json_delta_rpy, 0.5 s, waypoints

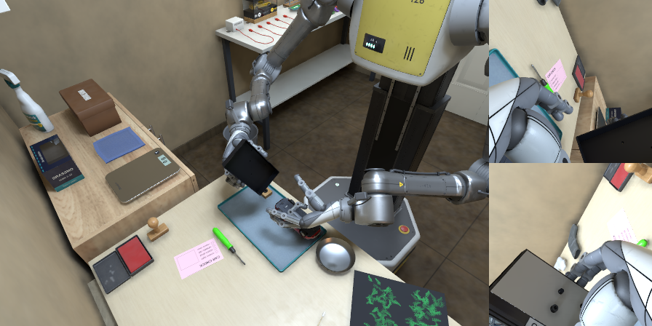R 593 -61 213, 8 99 13, 87 -1 -49, 82, tips 10 1 134, 26 98 135, 7 99 135, -11 47 60. L 549 27 142, 13 -98 17, -87 -3 50, 101, tips 9 7 134, 26 -110 136, 7 -109 135, -11 -43 71. Base. Camera 919 392 777, -40 -59 -70, -77 63 -8

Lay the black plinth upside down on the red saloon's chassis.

{"right": {"position": {"x": 0.3, "y": 0.5, "z": 0.4}, "rotation": {"roll": 1.1, "pitch": 0.3, "yaw": -0.5}, "grip": 0.65, "thumb": {"thumb_x": 1.9, "thumb_y": 32.2, "thumb_z": -1.9}, "index": {"index_x": -1.5, "index_y": -15.5, "index_z": 0.0}, "middle": {"middle_x": -0.1, "middle_y": -14.4, "middle_z": -1.9}, "ring": {"ring_x": 0.0, "ring_y": 0.1, "ring_z": 0.0}}, "left": {"position": {"x": 0.6, "y": -5.2, "z": 0.4}, "rotation": {"roll": -0.1, "pitch": 0.0, "yaw": 0.1}, "thumb": {"thumb_x": -0.3, "thumb_y": 0.0, "thumb_z": 0.4}, "index": {"index_x": 0.1, "index_y": -0.1, "index_z": 0.2}, "middle": {"middle_x": -0.1, "middle_y": 0.2, "middle_z": 0.0}, "ring": {"ring_x": 0.0, "ring_y": -0.1, "ring_z": -0.6}}, "base": {"forward": 0.1, "left": 0.0, "turn_left": 0.0}}
